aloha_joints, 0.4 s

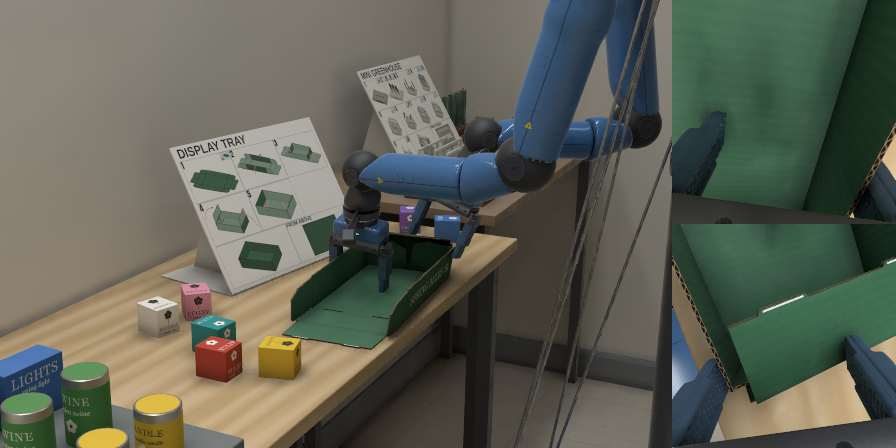R joints -31 -18 112 -3 -72 135, 368 -55 72, 36 16 -92, 92 -25 31, 94. L joints -15 9 78 9 -80 -84, 485 68 21, 7 -18 -98, 99 -13 10, 90. Torso joints 782. Base. Camera -61 1821 653, 31 -91 -27, -95 -32 0
[-0.269, 0.150, 1.366, 0.153, -1.403, -1.460, 0.95, -0.542, -0.307, 1.955, -0.053, -1.252, 2.349, 1.00, 0.782, 0.000, 0.000, 0.000]

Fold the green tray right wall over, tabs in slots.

[-0.267, 0.133, 1.338, 0.161, -1.327, -1.475, 0.96, -0.584, -0.195, 1.877, -0.070, -1.399, 2.250, 1.00, 0.781, 0.000, 0.000, 0.000]
